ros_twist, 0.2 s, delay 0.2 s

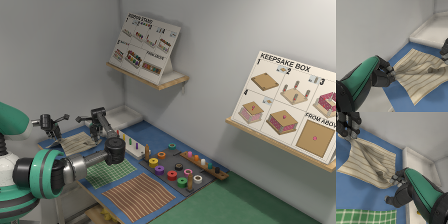R 667 -224 51, -14 -5 -99, 88 44 -15, 43, tips 15 18 125, 21 76 126, 4 76 125, -12 77 122, -27 79 109. L 629 -38 80, 18 -17 -97, -90 -42 -10, 0, tips 15 -44 124, 21 -58 125, 4 -56 125, -13 -52 122, -27 -54 109. Base. Camera -1042 -759 1165, 88 7 -47, 8 -100 1

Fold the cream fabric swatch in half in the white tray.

right_twist: {linear: {x: 0.105, y: 0.060, z: -0.009}, angular: {x: 0.08, y: -0.23, z: 0.04}}
right_gripper: {position: 0.046}
right_thumb: {thumb_x: 0.000, thumb_y: 0.000, thumb_z: 0.000}
right_index: {index_x: 0.000, index_y: 0.000, index_z: 0.000}
right_middle: {middle_x: 0.000, middle_y: 0.000, middle_z: 0.000}
right_ring: {ring_x: 0.000, ring_y: 0.000, ring_z: 0.000}
right_little: {little_x: 0.000, little_y: 0.000, little_z: 0.000}
left_twist: {linear: {x: 0.000, y: 0.000, z: 0.000}, angular: {x: 0.00, y: 0.00, z: 0.00}}
left_gripper: {position: 0.001}
left_thumb: {thumb_x: 0.000, thumb_y: 0.000, thumb_z: 0.000}
left_index: {index_x: 0.000, index_y: 0.000, index_z: 0.000}
left_middle: {middle_x: 0.000, middle_y: 0.000, middle_z: 0.000}
left_ring: {ring_x: 0.000, ring_y: 0.000, ring_z: 0.000}
left_little: {little_x: 0.000, little_y: 0.000, little_z: 0.000}
cmd_vel: {linear: {x: 0.000, y: 0.000}, angular: {z: 0.00}}
